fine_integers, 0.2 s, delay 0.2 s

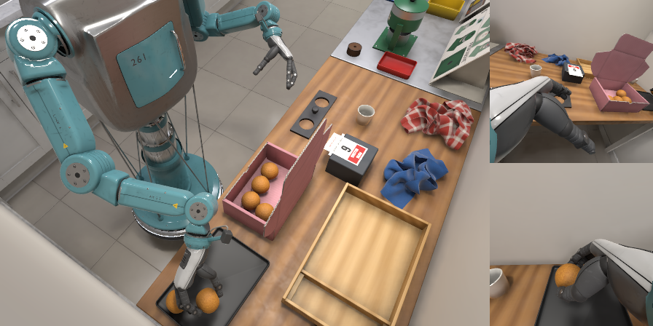R 637 -359 75, 65 -12 -75, -22 -97 -4, 44, tips 15 15 124, 21 74 125, 4 75 126. L 347 286 145, 15 -81 -57, -96 -26 13, 96, tips 15 12 123, 21 -106 124, 4 -106 125. Base. Camera 827 -439 909, -36 43 -82, 78 63 -1
63733,-35855,7510,28767,-3404,10930,4440,1467,1488,12424,2077,7387,12509,390,7468,12567,34680,28588,14540,18884,-13484,8728,9600,1514,1193,12311,2122,-10561,12426,406,-10614,12531,0,0,0

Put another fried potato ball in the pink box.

59275,-28021,11886,30481,-3560,9429,2947,1493,1930,12381,2066,7109,12469,399,7229,12511,34696,28622,14518,18890,-13482,8724,9600,1513,1192,12311,2123,-10561,12426,406,-10614,12531,2,-6,0
